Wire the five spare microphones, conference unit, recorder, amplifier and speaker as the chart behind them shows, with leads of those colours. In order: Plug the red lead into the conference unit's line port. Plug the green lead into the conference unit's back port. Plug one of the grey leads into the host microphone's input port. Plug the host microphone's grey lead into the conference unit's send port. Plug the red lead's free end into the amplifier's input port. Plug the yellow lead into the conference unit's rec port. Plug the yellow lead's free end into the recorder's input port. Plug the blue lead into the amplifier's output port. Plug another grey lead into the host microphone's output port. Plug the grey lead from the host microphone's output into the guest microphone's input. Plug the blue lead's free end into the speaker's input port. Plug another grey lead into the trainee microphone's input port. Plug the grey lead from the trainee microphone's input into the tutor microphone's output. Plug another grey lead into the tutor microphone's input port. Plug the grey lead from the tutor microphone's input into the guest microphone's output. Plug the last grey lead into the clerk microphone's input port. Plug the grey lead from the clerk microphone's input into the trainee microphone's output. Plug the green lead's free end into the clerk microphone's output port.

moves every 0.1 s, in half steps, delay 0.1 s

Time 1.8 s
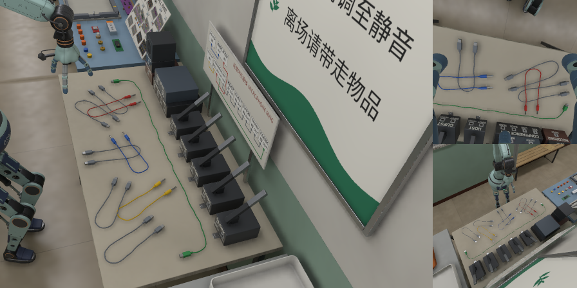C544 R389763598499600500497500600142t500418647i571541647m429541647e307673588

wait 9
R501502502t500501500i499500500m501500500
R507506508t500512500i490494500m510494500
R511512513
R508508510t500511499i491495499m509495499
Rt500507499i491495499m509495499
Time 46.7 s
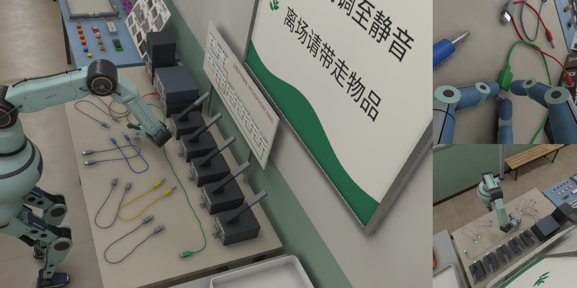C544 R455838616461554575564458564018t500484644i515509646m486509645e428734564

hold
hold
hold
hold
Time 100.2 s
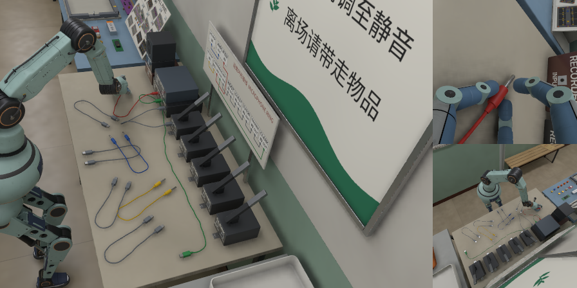C544 R425838690511559580590460517020t500484646i517510647m485510646e398722609

Rt500503501i494497500m504496500
Rt500498501i495497500m500499500
Rt500501499i496498498m504496498
Rt500504497i494496495m507493495
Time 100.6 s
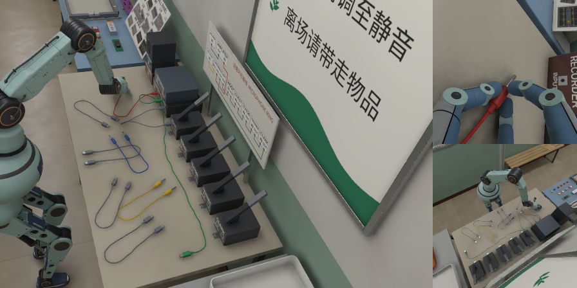C544 R425839690511559580590460517012t500487646i510506647m487510647e398722610

R500504500t500506497i493496494m509492494
hold
Ri497498498m508492495
hold
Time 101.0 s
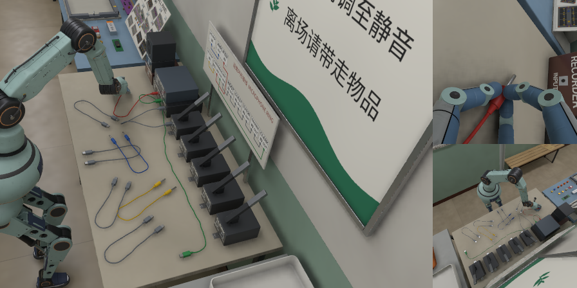C544 R425839690511559580590460517007t500487645i506503643m488509646e398722610

Rt500506498i497499499
hold
hold
R502496500
R502488500
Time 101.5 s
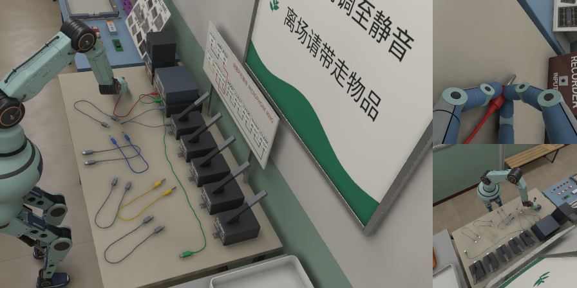C544 R424839690511559580590460517007t500488646i506503643m488509646e398722609

R500474500t500505498i499499500m506492497
R500462498500504500500t500504498i501500500m504493497
R504458496502518500500
R506462496502532500500
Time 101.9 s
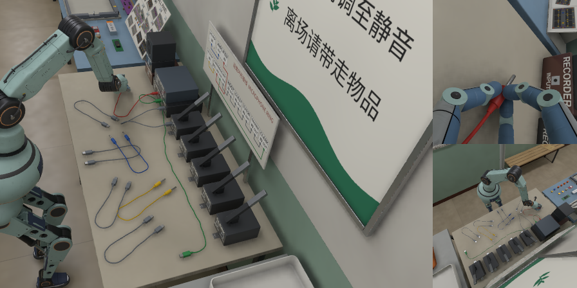C544 R425834690513559580590460515007t500487646i506503643m488509646e397718608

R502474498500540502500t500504498i501501501m502494498
R500486500500542502500i500500501m503493498
R500494500502544500500t500505498i499500500m504493497
R502496500502546500500t500506497i497499499m506493496
